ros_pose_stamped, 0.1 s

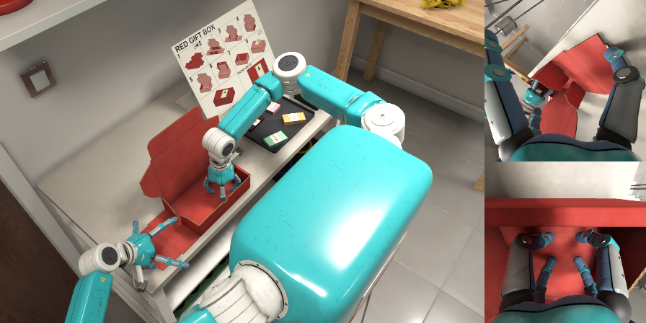R 390 -56 896, 0 1 -100, -72 70 0, 46, tips 0 -30 123, 30 0 123, 0 29 124, -29 0 124. L 365 203 947, 0 -74 -67, -1 67 -74, 126, tips 0 74 120, 98 0 106, 0 -73 123, -100 0 105. Base. Camera -148 447 1901, 43 -48 -76, -76 -65 -2
right_pose: {position: {x: 0.3896, y: -0.0560, z: 0.8957}, orientation: {x: -0.389, y: 0.921, z: 0.003, w: 0.003}}
right_gripper: {position: 0.0460}
right_thumb: {thumb_x: 0.0000, thumb_y: -0.0301, thumb_z: 0.1232}
right_index: {index_x: 0.0302, index_y: 0.0000, index_z: 0.1234}
right_middle: {middle_x: 0.0000, middle_y: 0.0293, middle_z: 0.1236}
right_ring: {ring_x: -0.0294, ring_y: 0.0000, ring_z: 0.1237}
left_pose: {position: {x: 0.3646, y: 0.2028, z: 0.9474}, orientation: {x: -0.005, y: 0.913, z: -0.407, w: 0.000}}
left_gripper: {position: 0.1261}
left_thumb: {thumb_x: 0.0000, thumb_y: 0.0739, thumb_z: 0.1197}
left_index: {index_x: 0.0982, index_y: 0.0000, index_z: 0.1063}
left_middle: {middle_x: 0.0000, middle_y: -0.0730, middle_z: 0.1231}
left_ring: {ring_x: -0.0995, ring_y: 0.0000, ring_z: 0.1053}
base: {forward: 0.0000, left: 0.0000, turn_left: 0.000}

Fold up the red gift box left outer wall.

right_pose: {position: {x: 0.3891, y: -0.0569, z: 0.8881}, orientation: {x: -0.388, y: 0.922, z: 0.003, w: 0.002}}
right_gripper: {position: 0.0480}
right_thumb: {thumb_x: 0.0000, thumb_y: -0.0298, thumb_z: 0.1226}
right_index: {index_x: 0.0287, index_y: 0.0000, index_z: 0.1249}
right_middle: {middle_x: 0.0000, middle_y: 0.0305, middle_z: 0.1249}
right_ring: {ring_x: -0.0298, ring_y: 0.0000, ring_z: 0.1248}
left_pose: {position: {x: 0.3652, y: 0.2000, z: 0.9607}, orientation: {x: -0.006, y: 0.901, z: -0.433, w: 0.000}}
left_thumb: {thumb_x: 0.0000, thumb_y: 0.0653, thumb_z: 0.1213}
left_index: {index_x: 0.0983, index_y: 0.0000, index_z: 0.1062}
left_middle: {middle_x: 0.0000, middle_y: -0.0721, middle_z: 0.1234}
left_ring: {ring_x: -0.0997, ring_y: 0.0000, ring_z: 0.1050}
